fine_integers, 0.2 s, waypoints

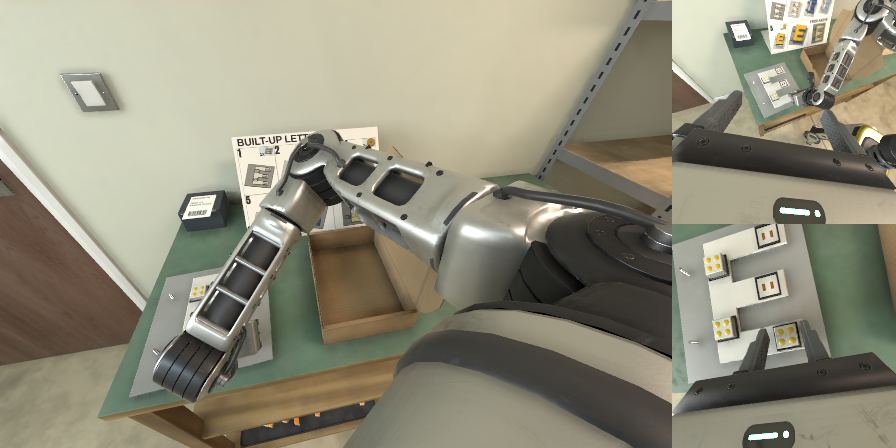R 403 -83 48, 51 -29 -81, -49 -87 0, 44. L 381 171 419, 32 -70 -64, -91 -42 0, 110. Base. Head -44 40. Camera 101 -59 525, 55 -53 -65, -70 -72 0
40340,-8268,4786,27572,-7245,8833,4371,38097,17119,41942,21023,-13403,9866,11000,0,0,0,-7717,7016

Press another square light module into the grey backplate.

40304,-8303,8248,27446,-7338,8900,4371,38083,17121,41951,21022,-13403,9869,11000,-3,1,0,-7711,7017
